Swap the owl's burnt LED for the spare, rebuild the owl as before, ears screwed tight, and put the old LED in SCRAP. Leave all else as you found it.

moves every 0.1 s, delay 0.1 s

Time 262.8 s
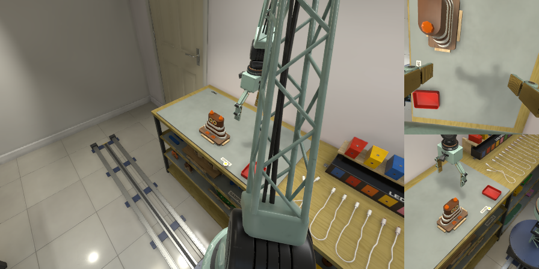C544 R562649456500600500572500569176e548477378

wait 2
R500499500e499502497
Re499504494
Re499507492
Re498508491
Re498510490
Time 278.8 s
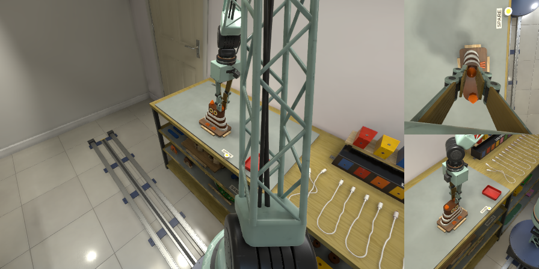C544 R525635452500600500416500446023e527468368

R500500500500467500500
R500500500500462500500
R500500500500461500500
R500500500500461500500
R500500500500461500500
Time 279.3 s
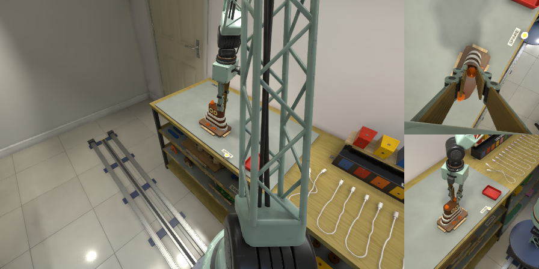C544 R525635452500600500464500407023e527468368

R500500500500461500500
R500500500500461500500
R500500500500462500500
R500500500500462500500
R500500500500461500500
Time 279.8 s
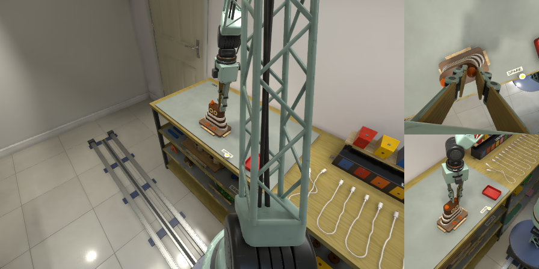C544 R525635452500600500530500405023e527468368

R500500500500461500500
R500500500500461500500
R500500500500461500500
R500500500500461500500
R500500500500461500500
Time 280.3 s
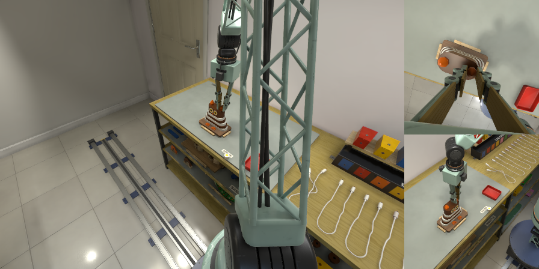C544 R525635452500600500591500458023e527468368

R500500500500461500500
R500500500500461500500
R500500500500461500500
R500500500500461500500
R500500500500462500500
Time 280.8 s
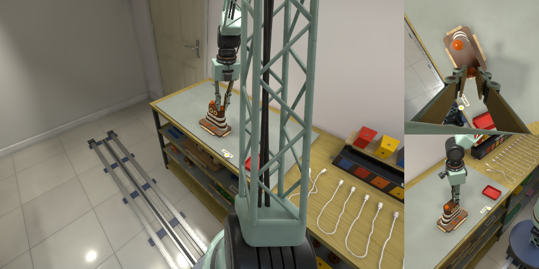C544 R525635452500600500595500532023e527468368

R500500500500462500500
R500500500500461500500
R500500500500460500500
R500500500500461501500
R500500500500462501500
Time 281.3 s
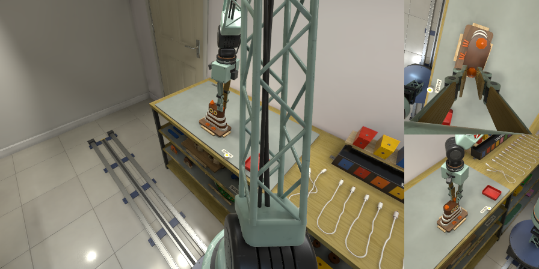C544 R525635452500600500553500585023e527468368

R500500500500461500500
R500500500501461499500
R500500500501461500500
R500500500500461501500
R500500500500462500500
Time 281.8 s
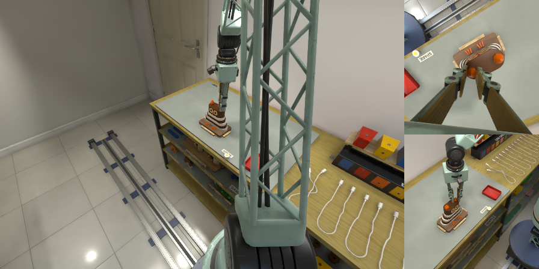C544 R525635452500600500481500598023e527468368

R500500500500461500500
R500500500500461500500
R500500500500461500500
R500500500501461500500
R500500500501461500510
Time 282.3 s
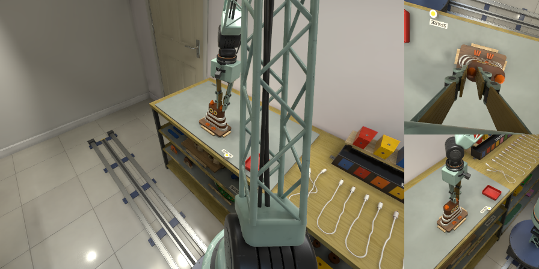C544 R525635452500600499419500559023e527468368

R500500500500472500508
R500500500500488500500
hold
hold
R500500500500511500500
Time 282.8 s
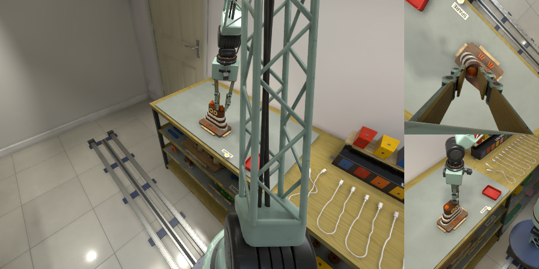C544 R525635452500600500402500521031e527468368

R500499500500527500500
R500499500500537500500
R500500500500540500500
R500501500500540500500
R500500500500539500500
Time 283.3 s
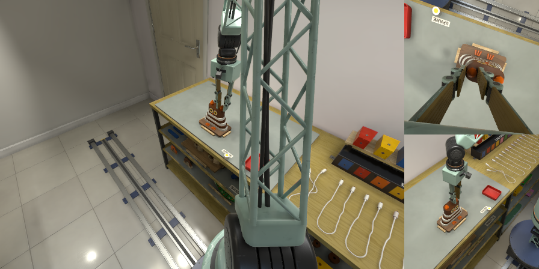C544 R525635452500600500430500572031e527468368

R500500500499539500500
R500500500499539500500
R500500500500539500500
R500500500500539500500
R500500500500539500500
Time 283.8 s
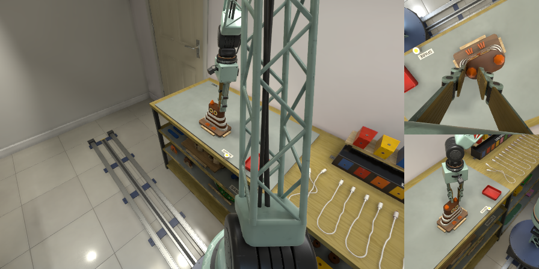C544 R525635452500600500491500600031e527468368

R500501500500539500500
R500500500500539500500
R500500500500539500500
R500500500500539500500
R500499500500539500500
